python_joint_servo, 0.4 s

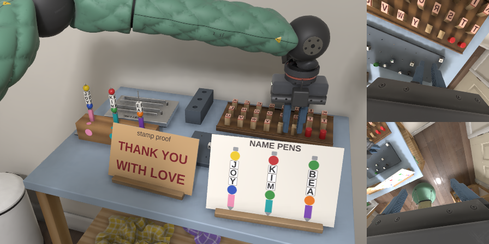R joints 121 50 -96 103 -67 102 -125, 717 -257 328, 0 0 -100, 0 -100 0, 110. L joints 109 18 -113 81 -70 77 -101, 878 -11 80, 0 0 -100, 38 -93 -1, 19. Torso joints 486. Camera 154 -184 553, 71 46 -54, 52 -85 -3
right.servo_j([2.107, 0.868, -1.682, 1.801, -1.171, 1.779, -2.186])
right.gripper.move(0.110)
left.servo_j([1.903, 0.323, -1.964, 1.417, -1.215, 1.351, -1.760])
left.gripper.move(0.019)
torso.move(0.486)

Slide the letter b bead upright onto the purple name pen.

right.servo_j([2.108, 0.866, -1.682, 1.802, -1.170, 1.779, -2.183])
left.servo_j([1.853, 0.247, -1.960, 1.332, -1.229, 1.334, -1.739])
